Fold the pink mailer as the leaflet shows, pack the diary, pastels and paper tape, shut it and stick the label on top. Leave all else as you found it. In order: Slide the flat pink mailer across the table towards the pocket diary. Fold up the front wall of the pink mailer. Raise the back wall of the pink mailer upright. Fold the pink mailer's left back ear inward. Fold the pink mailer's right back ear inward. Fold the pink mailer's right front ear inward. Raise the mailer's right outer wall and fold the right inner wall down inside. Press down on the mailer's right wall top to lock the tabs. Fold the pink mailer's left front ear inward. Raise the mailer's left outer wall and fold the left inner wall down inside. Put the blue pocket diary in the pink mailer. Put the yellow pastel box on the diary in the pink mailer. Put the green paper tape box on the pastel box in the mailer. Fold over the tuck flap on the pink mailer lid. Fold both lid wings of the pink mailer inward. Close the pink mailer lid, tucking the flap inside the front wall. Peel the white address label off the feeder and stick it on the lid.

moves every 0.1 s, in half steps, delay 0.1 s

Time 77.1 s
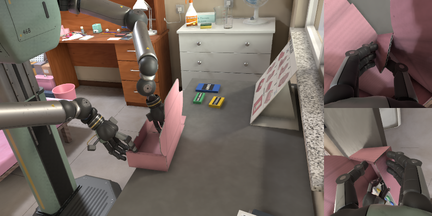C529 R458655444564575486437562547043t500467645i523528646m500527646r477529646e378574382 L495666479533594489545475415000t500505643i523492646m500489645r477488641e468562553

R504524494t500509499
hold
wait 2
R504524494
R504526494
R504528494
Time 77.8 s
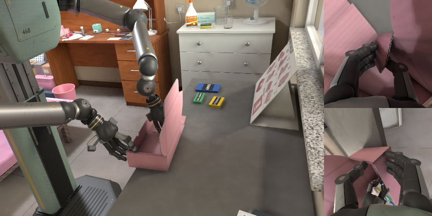C529 R458656444565575486438563547042t500466644i523526646m500525646r477529646e379574382 L495666479533594489545475415000t500505643i523492646m500489645r477488641e468563553

hold
R504528494
hold
hold
hold
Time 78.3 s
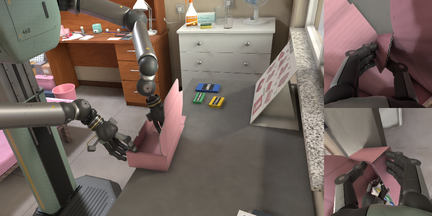C529 R458656444565574485438563547042t500465644i523526646m500525646r477528646e379574382 L495666479533594489545474415000t500505643i523492646m500489645r477488641e468563553

R500506496504498514500t500507500i500502500m500502500r500500501
R498484498506498520500t500498501i500511501m500511501r500509501
R494468502508498522500t500485501i500521501m500522501r500519501
R492460502508500522500t500480501i500522500m500523500r500521500
R492462500506500522500t500483500e516532532
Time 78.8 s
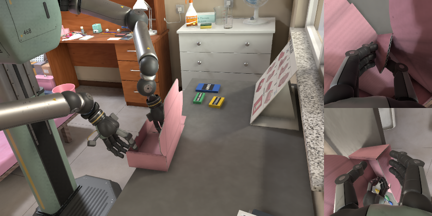C529 R457651444556582489431554548060t500461645i523539648m500539648r477539647e375578383 L495666479532594489545475414000t500505643i523492646m500489645r477488641e468562553

R502466498510510522500e552512534
R518474496518530526500e586482531
R534480496526552528500r500502500e610450529
R546484496528576530500e618424525
R554484494528590528500e616410531
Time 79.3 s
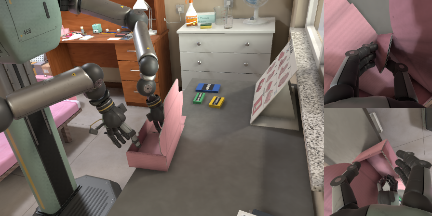C529 R462644444531595492445524580085t500448645i523550647m500550647r477551647e396573392 L495666479532594489545475414000t500505643i523492646m500489645r477488641e468562553

R556486494524596526500e602408537
R552490496518590524500e586414543
R542494498512572518500e564432542
R528512498508554516500e546456540
R518540496506540514500e534480540
